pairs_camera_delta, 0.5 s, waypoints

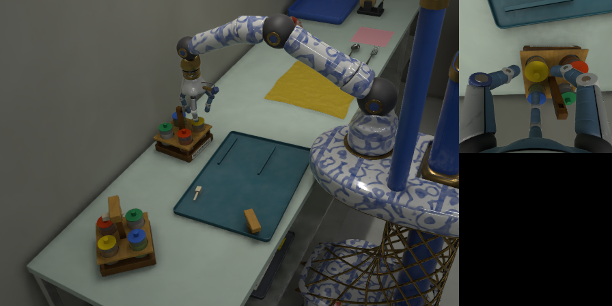R -115 -144 1719, 7 77 64, -88 35 -32, 57, tips 0 -37 146, 31 18 146, -31 18 146. Base. Camera 1927, -7 -77 -63

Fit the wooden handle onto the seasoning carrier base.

position x=+74 y=+106 z=-143 rotation rx=-1.8 ry=-23.7 rz=-14.8 grip=+10 thumb thumb_x=+0 thumb_y=-4 thumb_z=+0 index index_x=+5 index_y=+2 index_z=+0 middle middle_x=-5 middle_y=+2 middle_z=+0 | base forward=+0 left=+0 turn_left=+0.0
